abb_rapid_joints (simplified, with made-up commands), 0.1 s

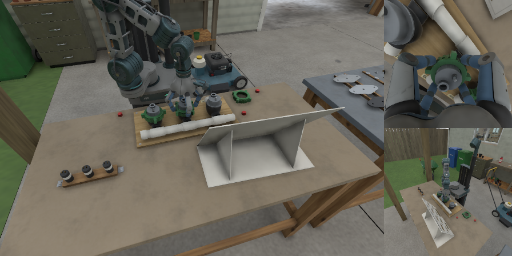R joints 25 -80 -5 133 0 52 145, 358 144 87, -1 -1 -100, 1 -100 1, 81, tips 0 -49 156, 51 0 157, 0 51 157, -49 0 157. Torso joints 584. Base. Camera 1021 -12 647, -67 19 -72, 28 96 -1
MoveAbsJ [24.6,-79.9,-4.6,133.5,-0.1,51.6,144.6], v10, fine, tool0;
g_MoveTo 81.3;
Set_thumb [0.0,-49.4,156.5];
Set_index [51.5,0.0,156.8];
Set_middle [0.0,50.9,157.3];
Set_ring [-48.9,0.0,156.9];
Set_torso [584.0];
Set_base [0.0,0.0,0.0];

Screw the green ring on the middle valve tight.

MoveAbsJ [24.6,-79.9,-4.6,133.5,-0.1,51.5,144.2], v10, fine, tool0;
g_MoveTo 66.5;
Set_thumb [0.0,-47.4,156.5];
Set_index [48.5,0.0,156.8];
Set_middle [0.0,46.8,157.3];
Set_ring [-45.8,0.0,156.9];
